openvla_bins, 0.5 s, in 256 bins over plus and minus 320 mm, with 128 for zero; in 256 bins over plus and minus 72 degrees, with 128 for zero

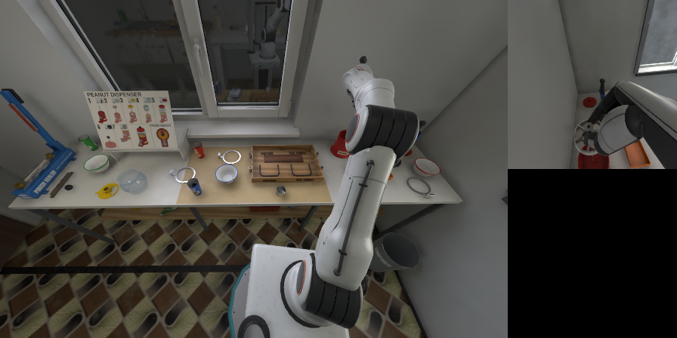R 571 -314 855, 22 3 98, 94 26 -22, 5, tips 21 47 177, 22 83 179, 9 63 89, -14 60 80, -31 59 72. Base. Camera 1589, 0 -62 -79

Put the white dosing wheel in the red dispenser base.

128 131 133 128 128 128 0 128 128 128 128 128 128 128 128 128 128 128 128 128 128 128 128 128 128
